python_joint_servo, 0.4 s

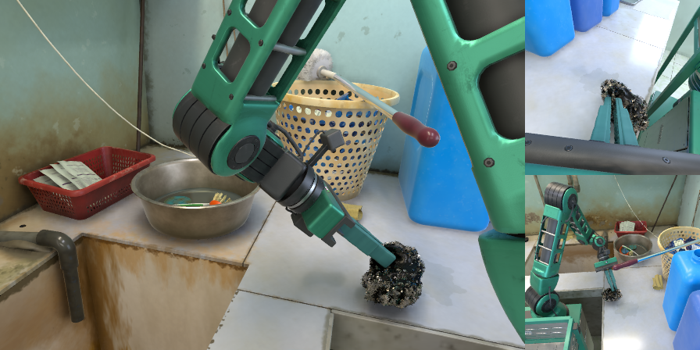R joints 45 27 20 133 65 44 97, 380 -395 70, -73 -27 -63, -35 94 0, 7. Camera 448 146 402, 22 -90 -37, -97 -25 4
arm.servo_j([0.783, 0.464, 0.352, 2.315, 1.136, 0.763, 1.696])
arm.gripper.move(0.007)

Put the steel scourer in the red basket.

arm.servo_j([0.726, 0.462, 0.338, 2.226, 1.212, 0.836, 1.607])
arm.gripper.move(0.004)
